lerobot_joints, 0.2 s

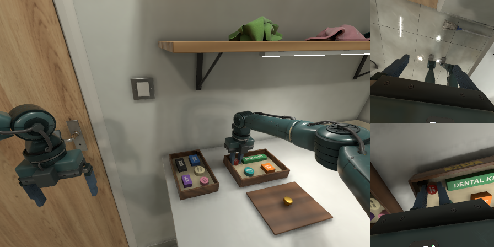R joints 87 38 -105 50 99 -75 11, 598 -371 35, 2 0 -100, -1 -100 0, 25. L joints 122 40 -125 103 -68 73 -128, 456 202 162, -1 0 -100, 0 -100 0, 110. Torso joints 404. Base. Camera 118 -22 511, 86 -21 -46, -24 -97 0
{"right_j1.pos": 87.5, "right_j2.pos": 38.3, "right_j3.pos": -105.3, "right_j4.pos": 50.0, "right_j5.pos": 99.2, "right_j6.pos": -75.0, "right_j7.pos": 11.2, "right_grip.pos": 23, "left_j1.pos": 122.1, "left_j2.pos": 40.4, "left_j3.pos": -125.3, "left_j4.pos": 102.9, "left_j5.pos": -68.2, "left_j6.pos": 73.3, "left_j7.pos": -128.3, "left_grip.pos": 100, "t1.pos": 404.3, "forward.pos": 0.0, "left.pos": 0.0, "turn_left.pos": 0.0}

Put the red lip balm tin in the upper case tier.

{"right_j1.pos": 87.3, "right_j2.pos": 37.9, "right_j3.pos": -105.2, "right_j4.pos": 49.1, "right_j5.pos": 99.5, "right_j6.pos": -75.5, "right_j7.pos": 10.7, "right_grip.pos": 36, "left_j1.pos": 122.1, "left_j2.pos": 40.4, "left_j3.pos": -125.3, "left_j4.pos": 102.9, "left_j5.pos": -68.2, "left_j6.pos": 73.3, "left_j7.pos": -128.4, "left_grip.pos": 100, "t1.pos": 404.1, "forward.pos": -0.1, "left.pos": -0.3, "turn_left.pos": 0.0}
